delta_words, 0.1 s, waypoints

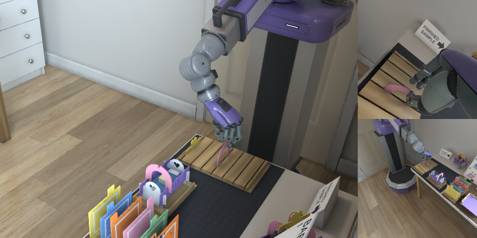R 171 697 986, 0 100 0, 85 0 -53, 14, tips 15 33 122, 23 62 123, 6 62 123, -9 31 78, -18 32 70. Camera 1494, 3 54 84, 100 -5 0

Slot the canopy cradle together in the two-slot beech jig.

R left 1 down 16 cw 1 close 11t500506500i501494499m500495500r500500499l500500500
